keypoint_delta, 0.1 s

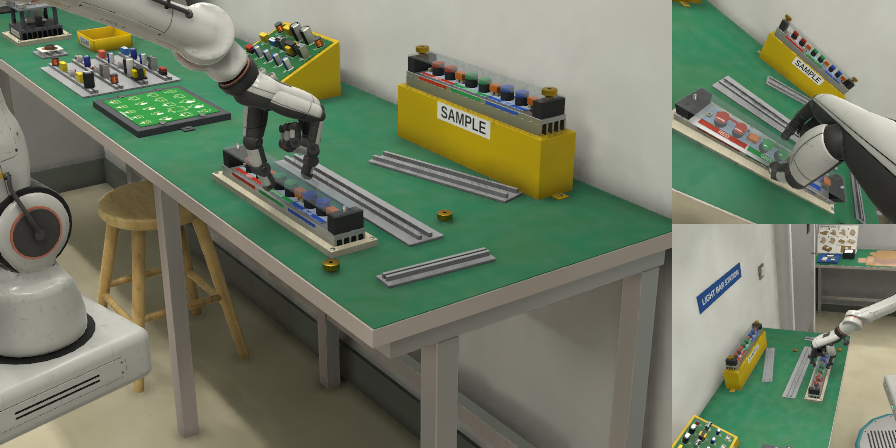R -96 623 1665, 3 100 2, 85 -4 52, 31, tips 21 31 176, 22 102 178, 9 64 89, -14 60 80, -31 60 73. Base. Camera 688, -1 39 92, 100 3 0

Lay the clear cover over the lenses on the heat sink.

R500501500496501498504501503t500498500i500501500m500500500r500500500l501500500 B500500500
